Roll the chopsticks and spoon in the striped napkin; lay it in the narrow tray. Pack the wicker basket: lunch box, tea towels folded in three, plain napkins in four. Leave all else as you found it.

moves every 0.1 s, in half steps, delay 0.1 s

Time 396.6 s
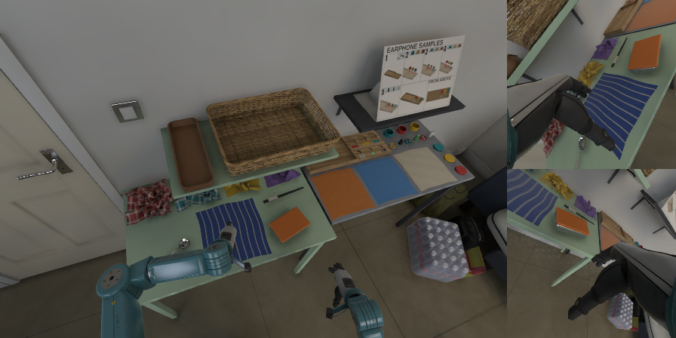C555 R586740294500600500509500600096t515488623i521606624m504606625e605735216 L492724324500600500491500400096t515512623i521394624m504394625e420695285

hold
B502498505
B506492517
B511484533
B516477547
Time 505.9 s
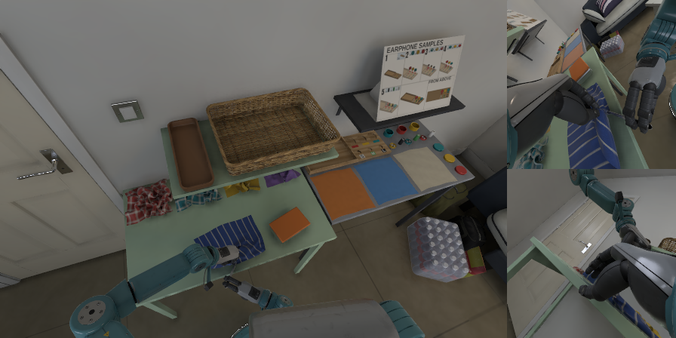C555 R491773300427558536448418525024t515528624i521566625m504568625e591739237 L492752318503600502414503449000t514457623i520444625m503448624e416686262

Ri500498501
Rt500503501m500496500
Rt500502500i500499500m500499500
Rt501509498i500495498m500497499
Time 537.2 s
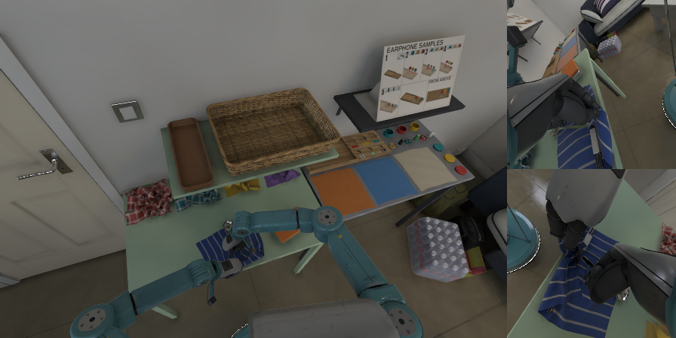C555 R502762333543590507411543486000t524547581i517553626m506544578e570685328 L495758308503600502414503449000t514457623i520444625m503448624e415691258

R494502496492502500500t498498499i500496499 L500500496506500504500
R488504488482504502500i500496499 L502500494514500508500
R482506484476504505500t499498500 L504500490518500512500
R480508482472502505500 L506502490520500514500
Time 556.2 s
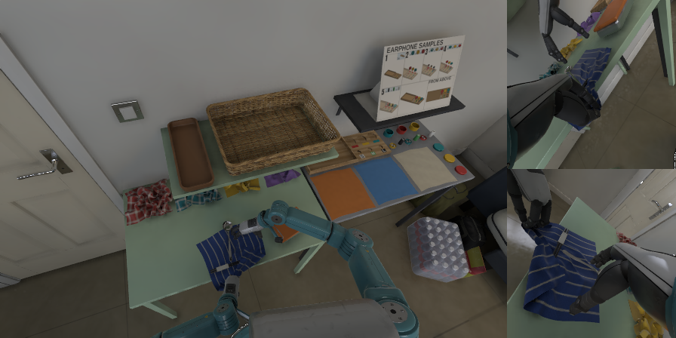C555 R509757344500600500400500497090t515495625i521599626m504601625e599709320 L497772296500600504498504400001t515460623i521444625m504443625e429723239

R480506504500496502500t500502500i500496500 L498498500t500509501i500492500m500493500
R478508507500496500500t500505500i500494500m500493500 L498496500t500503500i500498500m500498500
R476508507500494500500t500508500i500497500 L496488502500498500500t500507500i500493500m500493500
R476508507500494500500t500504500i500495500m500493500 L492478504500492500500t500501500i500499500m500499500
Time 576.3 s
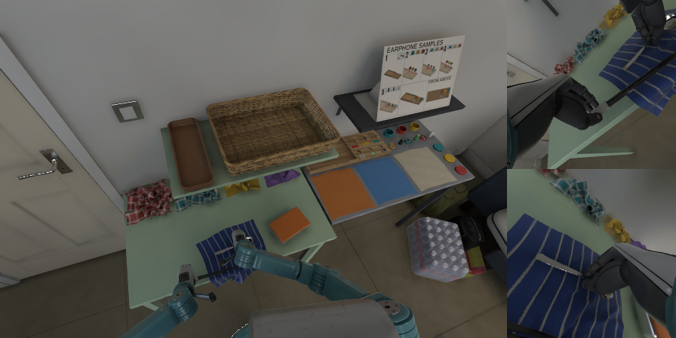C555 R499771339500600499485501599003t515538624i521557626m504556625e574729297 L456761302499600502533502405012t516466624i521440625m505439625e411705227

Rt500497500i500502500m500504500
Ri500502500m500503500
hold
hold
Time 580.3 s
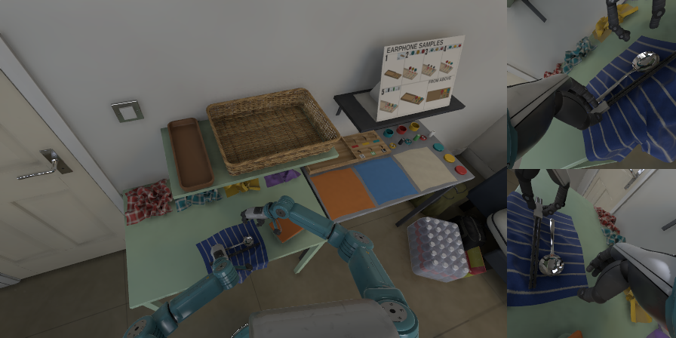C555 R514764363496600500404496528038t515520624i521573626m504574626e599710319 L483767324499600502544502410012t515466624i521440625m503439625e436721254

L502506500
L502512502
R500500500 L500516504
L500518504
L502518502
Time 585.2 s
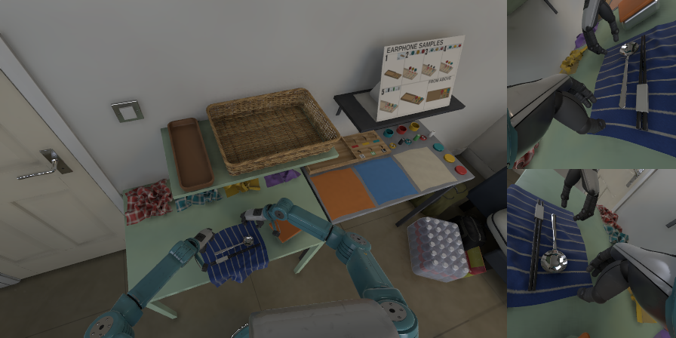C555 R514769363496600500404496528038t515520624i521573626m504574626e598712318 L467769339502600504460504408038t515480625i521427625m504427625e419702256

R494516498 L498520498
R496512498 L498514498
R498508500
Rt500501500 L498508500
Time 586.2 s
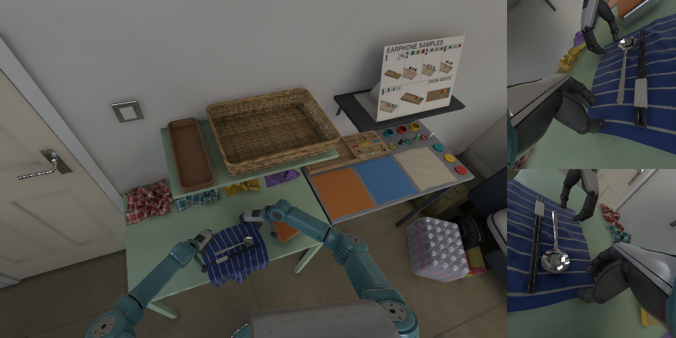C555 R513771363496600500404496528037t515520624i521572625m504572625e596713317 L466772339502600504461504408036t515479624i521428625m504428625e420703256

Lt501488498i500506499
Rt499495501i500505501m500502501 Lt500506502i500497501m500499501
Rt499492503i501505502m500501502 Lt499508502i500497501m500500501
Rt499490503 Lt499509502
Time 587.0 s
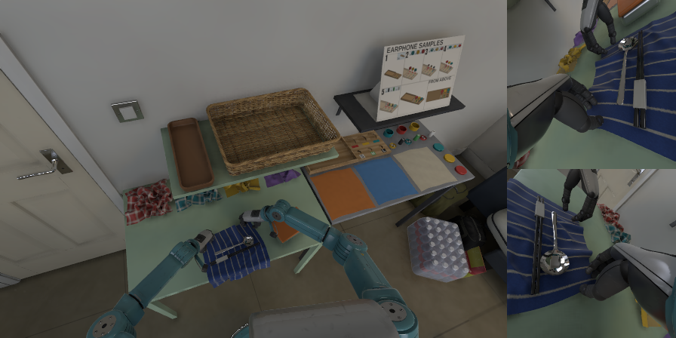C555 R512772363496600501404496528024t515529624i521567625m505568625e595713317 L466772339502600504461504408025t515472624i521433625m504432625e420703256

R494506498t502515496i499491498 L504506502t502484495i500510497m500505498
Rt502516494i499490497m500494498 L504504502t502481494i500511497m500507498
R496502500t501513495i499491497m500494499 L504500502t501489496
R496500498t501511495i500491497 L504500502t501492497i500506498m500504499
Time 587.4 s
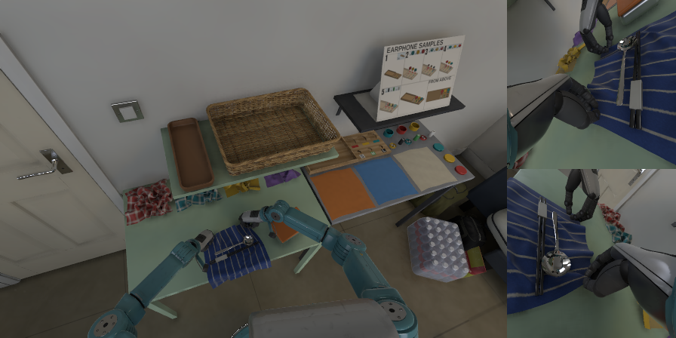C555 R511772362496600500404496528001t517543620i521557623m505562623e594713317 L467773339502600504461504408001t517456620i521443622m504437623e421704256

R496500500t501512495i500490497m500496499 Lt499514505i500494503m500497502
R498500500t501513495m500497499 L502500502t499510506i500497503m500500503
R498500500i499489496m500497499 Lt499508504
R498502500t501513495i499488496m500497500 Li500502501m500503501
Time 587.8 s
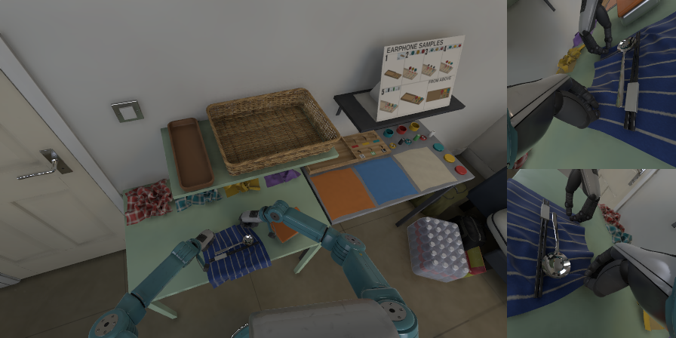C555 R510772362496600500404496528000t516544620i521557623m505557622e594713317 L468772340502600504461505408007t516461623i521441625m504438625e421704257

Rt502514494 Lt500498500i500502500m500501500
Rt502514494i499487495m500496499 Lt501490497i500507497m500503498
Rt502515494i499486495 Lt502481493i499512495m500506497
Rm500496499 L500504500t503478491i499514494m500508497
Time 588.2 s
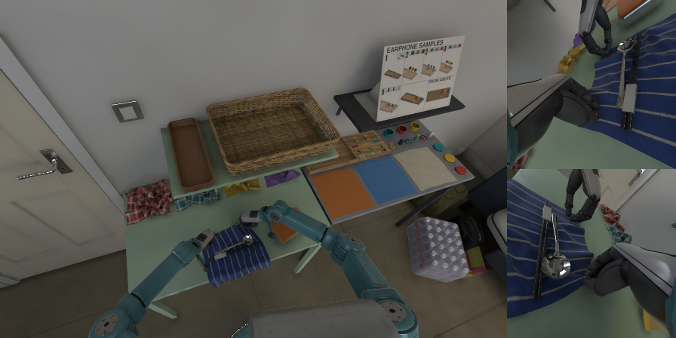C555 R510772362496600500404496528000t516544621i521557624m504556623e594713317 L468772340502600504460504408002t515460623i521444625m504441625e421704257

R500502500 Lt502483492m500505498
Rt502517492i500485494m500496498 Lt503484493m500503499
Rm500495498 Lt500505503i500501501m500500502
Lt501504503
L500502500t501502502i500502501m500502502
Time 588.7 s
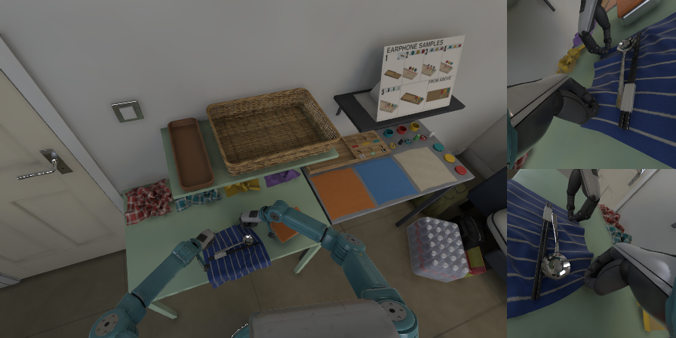C555 R510772362496600500404496528000t516544621i521556624m504555623e594713317 L468772340502600504460504408000t514454622i521446624m504446623e421704257

Lt501498501i500504500m500504501
Li500505500m500505500
Ri499485494 Lt501497500i500506499m500506500
Li500507498m500503499
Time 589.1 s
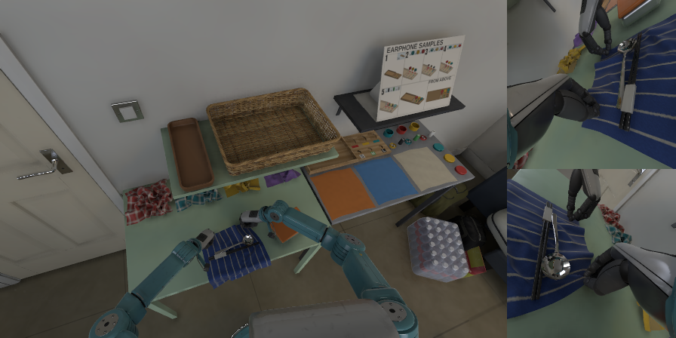C555 R510772362496600500404496528000t516544621i521556624m504554623e594713317 L468772340502600504461505408000t515456625i521446626m504449626e421704257

Lt502489496i499510496m501504498
Lt503478491i498516493m501507496
Rt502518492 Lt504472487i498519491m501509494
hold
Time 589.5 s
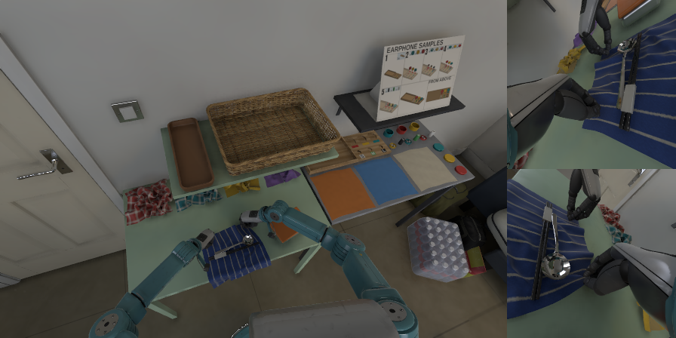C555 R510772362496600500404496528000t516544621i522555625m504554623e593713317 L468772340502600504460505408000t514455625i521448626m504451625e421704257

Lt504474488m501508496
Ri498485494
R500502502 L498502502
R498498504 L496500506
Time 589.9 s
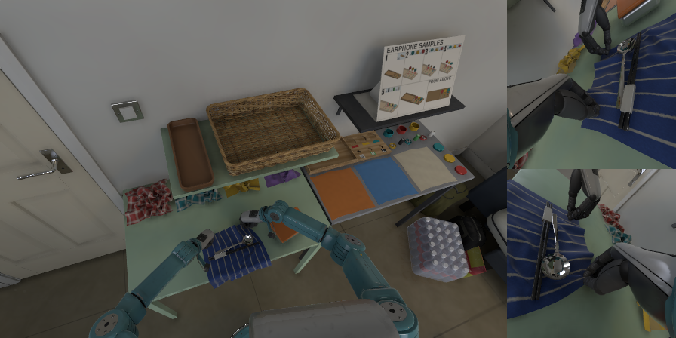C555 R510772362496600500404496528000t515545622i521555625m504554623e594713317 L468772340502600504460504408000t514454624i520448626m504452625e421704257

R498494508m500496498 L494496508
R496490508 L494490510
R496490508 L494488510
R498492506t503518492 L496490508i499519491
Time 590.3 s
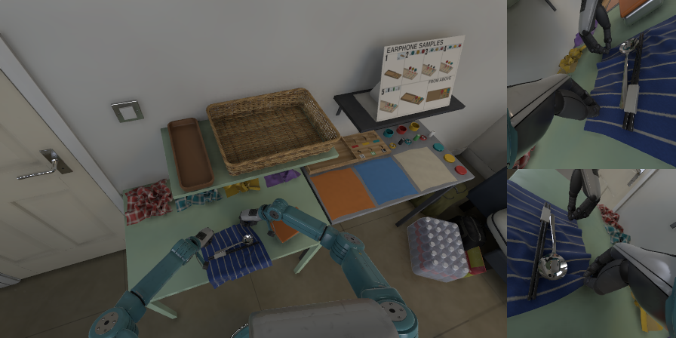C555 R509771363496600500404496528000t515544622i521555625m504553623e593712318 L467771342502600504461504408000t514454624i520448626m504452625e421703258

R498494504 L498494506
Ri499484493m501496498 Lt501499499i500503499m500499500
hold
Rm501495498 Li499504499
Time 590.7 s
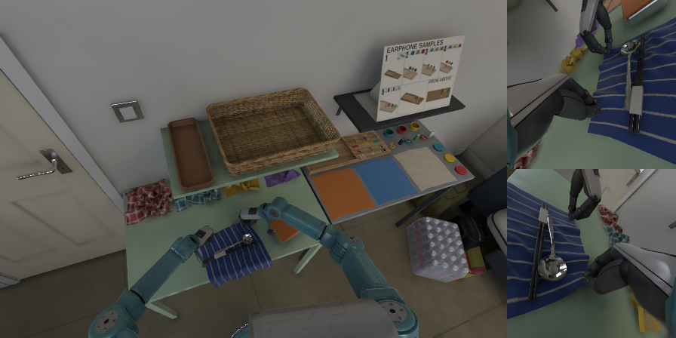C555 R509770364496600500404496528000t515545622i522556625m504554623e592712318 L467769343502600504461504408000t515455624i522448626m504451625e421702259

Lt501492497i499508497m500502498
Lt501493498i499507498m500501499
Rt502519491 Lt501498499i500503499m500499500
Lt500499499i500502499
Lt500500499i500502499
Lt500498499i500503499
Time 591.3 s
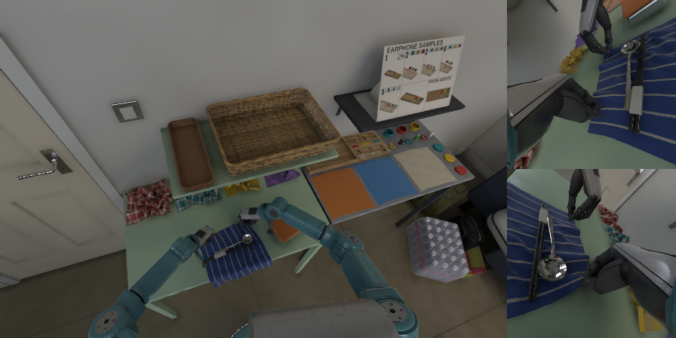C555 R509770364496600500404496528000t516545622i522555625m505553623e592712318 L467769343502600504461504408000t515457624i522448626m504450625e421702259

Lt500497499
hold
Li499503499m500501500
hold
hold
Lt500498499
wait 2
Lt500497499
hold
Li500502499m500499500
L500500498500502500500t500501500i500499500m500497500
Lt500505500i500495500m500495500
L498500498498504500500t500511500i501490500m500491500
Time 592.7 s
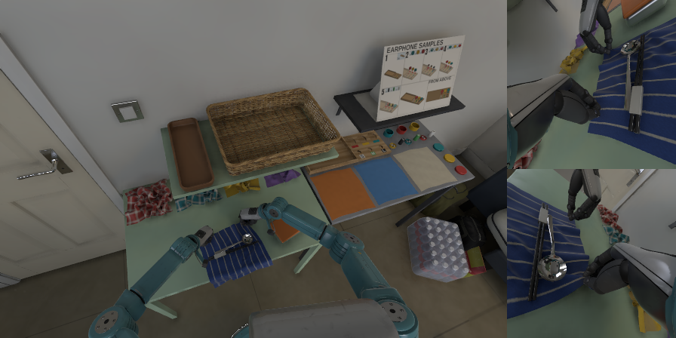C555 R509770364496600500404496528000t516545622i522555625m505553623e592712318 L467770342502600504460504408000t515457624i522448626m504450625e421702258

L498500498498504500500t500506500i500495500m500495500
L498498498500504500500t500508500i500493500m500492500
L500498498500506500500i499497500
L500498498498506500500t500507501i499494500m500493501
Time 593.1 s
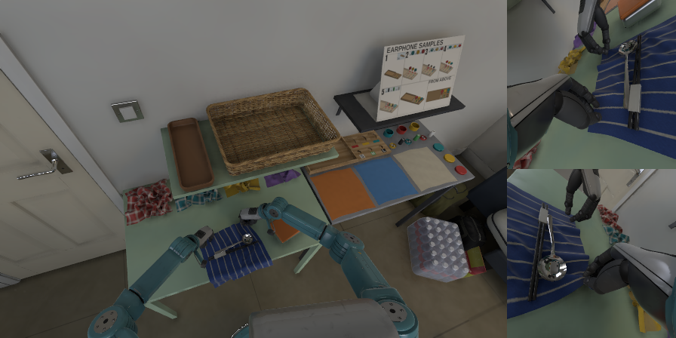C555 R509770364496600500404496528000t516545622i522555625m505553623e592712318 L466769342502600503458504410010t514466624i522440626m504442625e421701259

L500500498498506500500t500504501i500497500
L498500496t501505500i500495499m500494500
L498500496500504502500t501502500m500497500
L500500498500504502500t501505500i500495500m500495500
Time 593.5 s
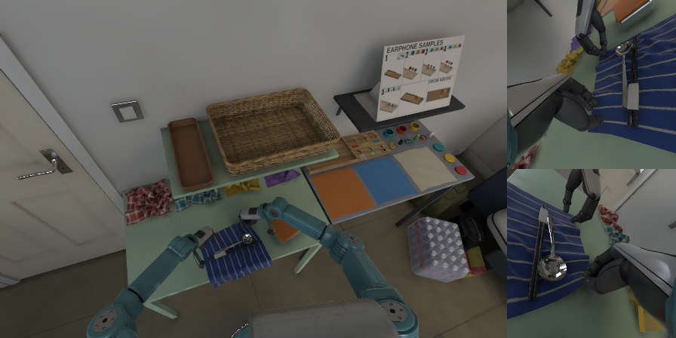C555 R509770364496600500404496528000t516545622i522555625m505553623e592712318 L466769341502600502454503411022t515472624i522435626m504435626e420701259

L500500498498504500500t500503500m500497500
Lt500506500i500495500m500494500
L500500500500502500500
L500504500
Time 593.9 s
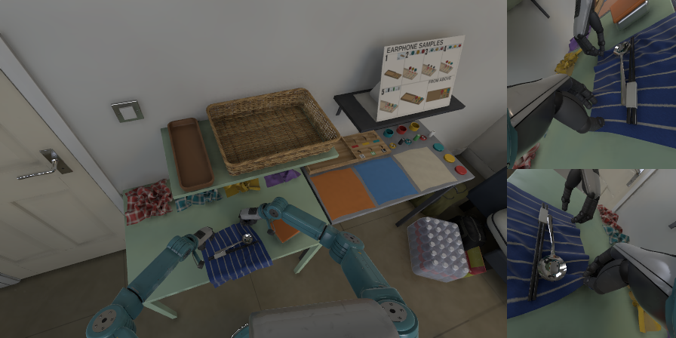C555 R509770364496600500404496528000t516545622i522555625m505553623e592712318 L466769341502600501452502412032t515477624i522430625m504430625e420700259

L500508500
L500512500
L500514500
L500514500
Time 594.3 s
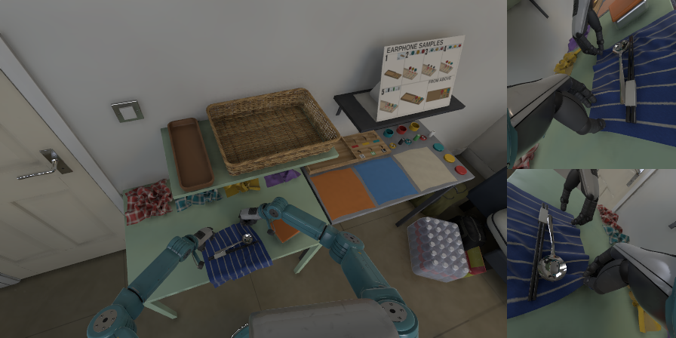C555 R509770364496600500404496528000t516545622i522555625m505553623e592712318 L466771341501600502451502413038t515480624i522427625m504426626e421701259

L500510500
hold
hold
hold
Lt500499500
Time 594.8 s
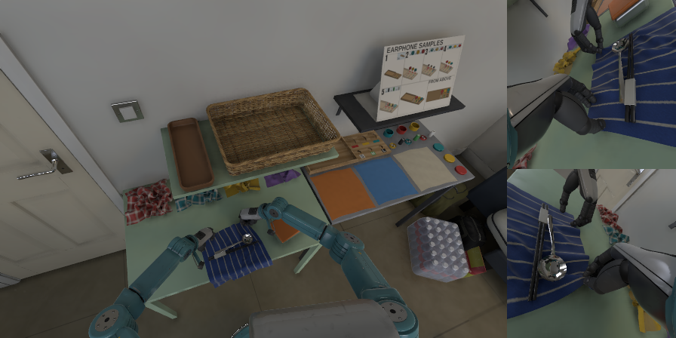C555 R509770364496600500404496528000t516545622i522555625m505553623e592712318 L466772341501600502451502413038t515480624i522427625m504426626e421701259

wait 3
Lm500501500
Lt500492499i499504499m500503499
Lt501485497i499509498m500506498
Lt501480496i499512498m500507498
Lt502480494i500513497m500507498
Lt501487496i500509498m500506499
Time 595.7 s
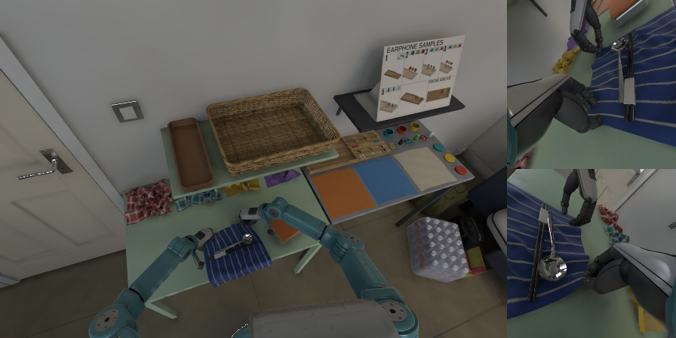C555 R509770364496600500404496528000t516545622i522555625m505553623e592712318 L466772341501600502451502413019t516467622i521435623m504432624e421701259

Lt499514504i501492503m500497502
L502500500t498516506i500491504m500497503
hold
Lt499507502i500496501
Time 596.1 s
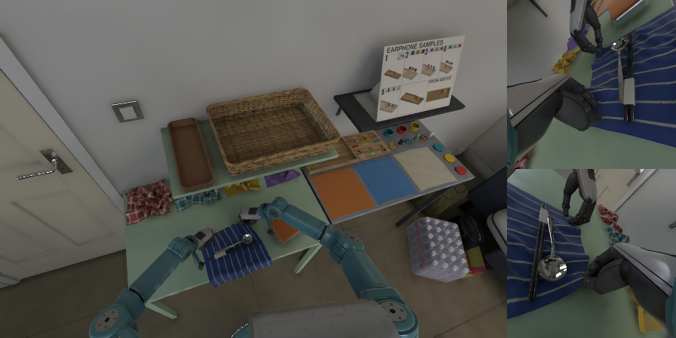C555 R509769364496600500404496528000t516545622i522555625m505553623e592712318 L466772341502600502451503413017t516467623i521437625m504434625e421702259

Lt500503501i500501500m500502500
R500500500 Lt500499501i500502500m500501500
Lt500495499i500505499m500502499
Lt500492498i500506498m500502499
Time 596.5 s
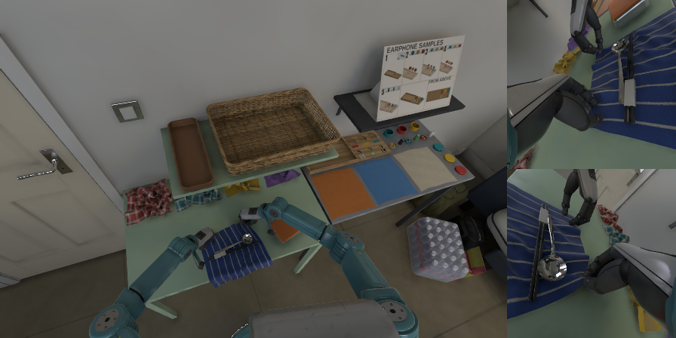C555 R509769364496600500404496528000t516545622i522555625m505553623e592712318 L466772341502600502451503413018t515468624i521435625m504435625e421701259

L500506500t500494499i500504499
Lt501492498i500505499m500503500
Lt501489496i500508498m500504499
Lt502486495i500509497m500505499
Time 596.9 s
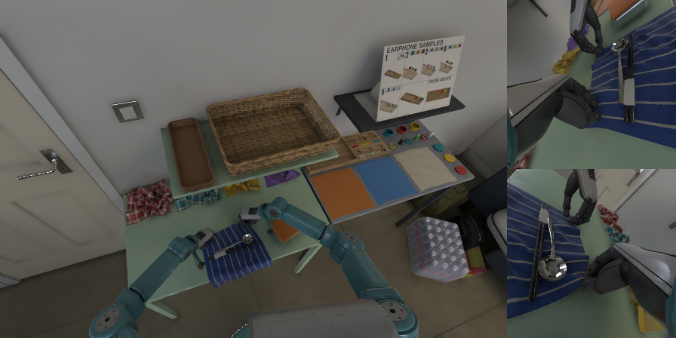C555 R509769364496600500404496528000t516545622i522555625m505553623e592712318 L466772341501600502451502413007t516461622i521441624m504437624e421702259

Lt501487495i500509497m500505499
Lt501490496m500504499
Lt499512504i500494502m500496502
Lt500505503i499499501m500498502
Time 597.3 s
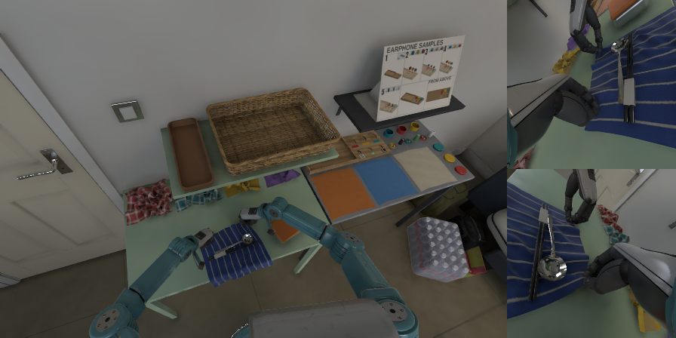C555 R509769364496600500404496528000t516545622i522555625m505553623e592712318 L466772341501600502451502413000t516453620i521445623m504443623e421702259

L502502500t500508504i500497502
Lt500502501i500498501m500499501
Lt501493498i500504499m500502500
Lt502485494i499509496m500505498
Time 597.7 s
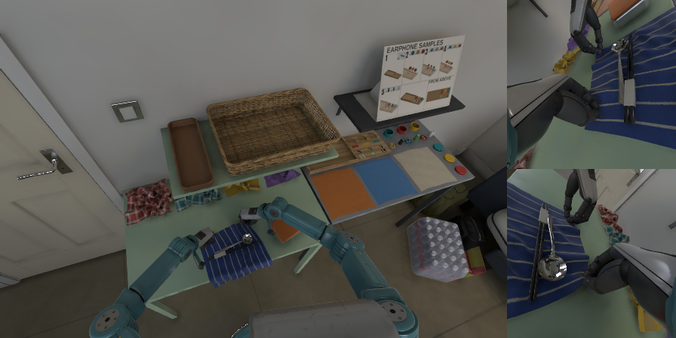C555 R509769364496600500404496528000t516545622i522555625m505553623e592712318 L466772341501600502451502413002t515459623i521443625m504441625e421702259

Lt503480491i499513495m500507497
Lt502483492i499512495
hold
Lt501508504i501498502m500498503
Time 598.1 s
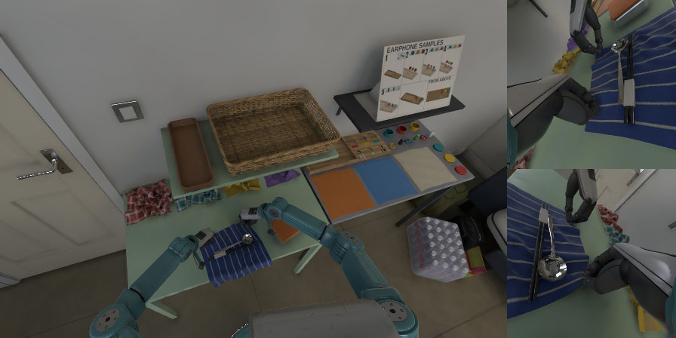C555 R509769364496600500404496528000t516545622i522555625m505553623e592712318 L467772341502600502451503413000t514453621i520446624m504446623e422702260

Lt501505504i501501502m500500503
Lt501502503m500502502
L498502502t500497501i500504500m500504500
L498500504t500496500i500506499m500505500
L498496506m500505500
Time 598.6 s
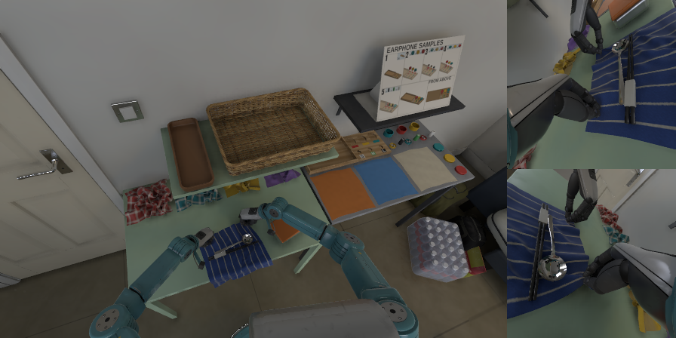C555 R509769364496600500404496528000t516545622i522555625m505553623e592712318 L467772341502600502451503413000t515457625i521446626m504447626e421701260

L496490508t501495498m500502499
L496488508t502482494i498513495m501506497
L498490508t503473489i497519492m501509495
Lt504470487i497521491m501510495
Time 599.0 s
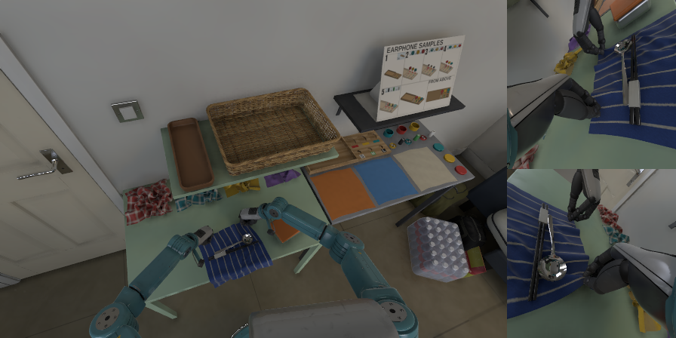C555 R509769364496600500404496528000t516545622i522555625m505553623e592712318 L466770343501600502451502413000t515456625i522448626m504450625e421701260

Lt501499500i499502499m500499500
Lt501502500i499499500
Lt501501499m499499500
hold
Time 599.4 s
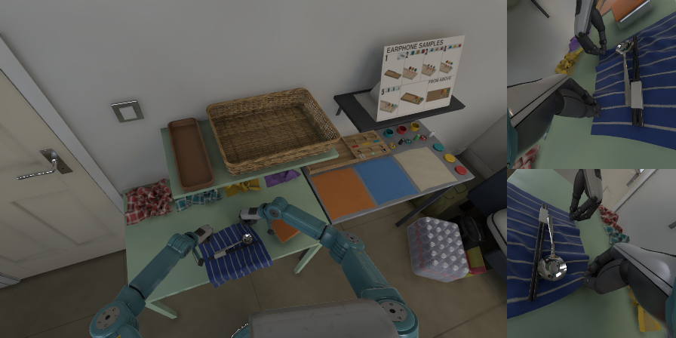C555 R509769364496600500404496528000t516545622i522555625m505553623e592712318 L466770343501600502451502413000t514456625i522448626m505450626e422700261

Lt501492497i499507498m500502499
Lt501493498i499506498
Lt501497499i499503499m500501500
Lt501499500m500500499
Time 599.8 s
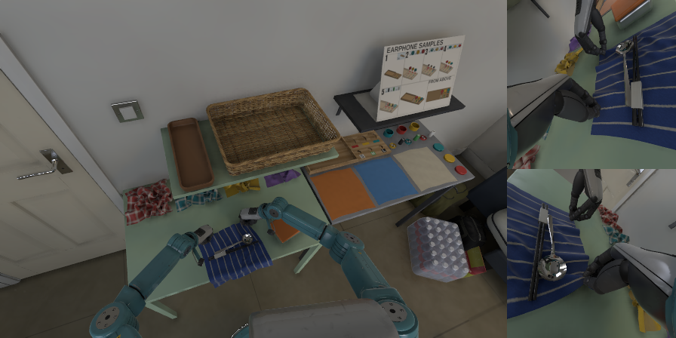C555 R509769364496600500404496528000t516545622i522555625m505553623e592712318 L466770343501600502451502413000t514456624i522449626m504450625e422700261

Lt501499499i500500499m500500499
hold
Lt501497499
Lt501496499
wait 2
Li501499500
Lt501497498
Li501498500
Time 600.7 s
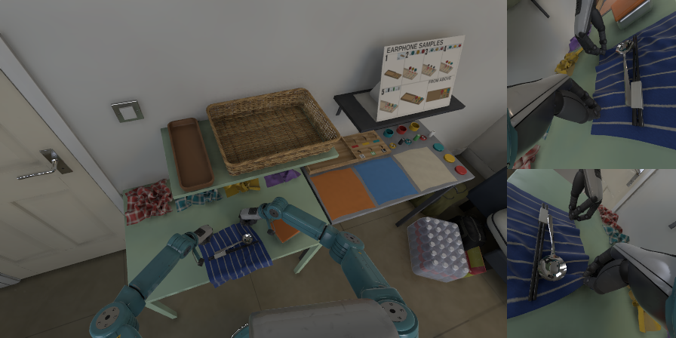C555 R509770364496600500404496528000t516545622i522555625m505553623e592712318 L466770343501600502451502413000t513459625i522451625m504450625e422700261

Li500498500
Lt501495499i500499500m500501500
L500500500500502500500t501496499i501497500
L500500500500506500500t501499499i501496500m500498500
L500500502500510500500t500502500i500493501m500496501
